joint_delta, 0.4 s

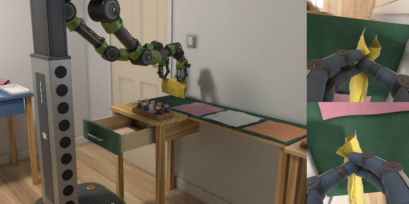R joints -13 42 58 -10 -62 -164, 761 -82 933, -1 0 -100, -100 2 1, 0, tips 0 -7 140, 12 -4 143, -12 1 143. L joints -11 41 60 -9 -62 -166, 762 101 934, 0 0 -100, 100 3 0, 0, tips 0 9 141, 12 -2 142, -12 3 145. Torso joints 644. Base. Camera -805 -1674 1337, 62 75 -24, 77 -64 0

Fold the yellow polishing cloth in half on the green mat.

Rt500518490i500485491m500486492 Lt500480489i500512494m500520488
